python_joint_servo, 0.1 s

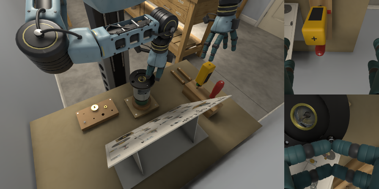R joints 65 37 -84 118 68 -91 -38, 366 -81 1018, 0 0 -100, -47 88 0, 0, tips 19 -8 109, 19 8 109, -19 6 108, -19 -6 108. L joints 68 49 -72 116 63 -86 -37, 486 151 1095, 31 -6 -95, 19 98 0, 112, tips 19 66 131, 19 -66 131, -19 -66 131, -19 66 131. Torso joints 854. Base. Camera 631 -408 1442, -43 42 -80, 67 74 2
right.servo_j([1.127, 0.639, -1.467, 2.061, 1.180, -1.590, -0.658])
right.gripper.move(0.000)
right.move_thumb(0.019, -0.008, 0.109)
right.move_index(0.019, 0.008, 0.109)
right.move_middle(-0.019, 0.006, 0.108)
right.move_ring(-0.019, -0.006, 0.108)
left.servo_j([1.182, 0.851, -1.258, 2.027, 1.095, -1.498, -0.651])
left.gripper.move(0.112)
left.move_thumb(0.019, 0.066, 0.131)
left.move_index(0.019, -0.066, 0.131)
left.move_middle(-0.019, -0.066, 0.131)
left.move_ring(-0.019, 0.066, 0.131)
torso.move(0.854)
base.move(0.000, 0.000, 0.000)

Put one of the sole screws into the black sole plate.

right.servo_j([1.123, 0.639, -1.470, 2.058, 1.174, -1.585, -0.660])
right.move_thumb(0.019, -0.004, 0.107)
right.move_index(0.019, 0.002, 0.106)
right.move_middle(-0.019, 0.003, 0.105)
right.move_ring(-0.019, -0.003, 0.106)
